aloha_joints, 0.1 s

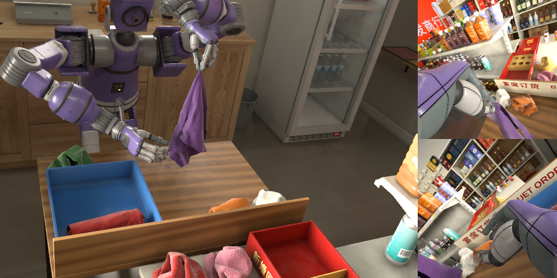R joints 137 39 -128 117 153 42 32, 579 20 186, 26 95 -17, 96 -27 0, 30, tips 15 25 124, 21 70 125, 4 69 125, -12 70 121. L joints 168 32 -91 99 82 -110 100, 516 134 428, 24 -2 -97, -74 -65 -17, 0, tips 15 -38 125, 20 -51 126, 4 -48 126, -13 -47 121. Torso joints 340. Base. Camera 1634 -404 927, -75 41 -52, 39 91 16
[2.926, 0.558, -1.592, 1.724, 1.434, -1.919, 1.749, 0.00, 0.015, -0.038, 0.125, 0.020, -0.051, 0.126, 0.004, -0.048, 0.126, -0.013, -0.047, 0.121, 2.398, 0.682, -2.233, 2.047, 2.670, 0.734, 0.553, 0.31, 0.015, 0.025, 0.124, 0.021, 0.070, 0.125, 0.004, 0.069, 0.125, -0.012, 0.070, 0.121, 0.340, 0.000, 0.000, 0.000]

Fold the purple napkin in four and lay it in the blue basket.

[2.926, 0.558, -1.592, 1.724, 1.435, -1.920, 1.750, 0.00, 0.017, -0.060, 0.117, 0.019, -0.038, 0.121, 0.005, -0.042, 0.123, -0.013, -0.048, 0.122, 2.398, 0.682, -2.233, 2.047, 2.670, 0.734, 0.553, 0.31, 0.015, 0.025, 0.124, 0.021, 0.070, 0.125, 0.004, 0.070, 0.125, -0.012, 0.070, 0.121, 0.340, 0.000, 0.000, 0.000]
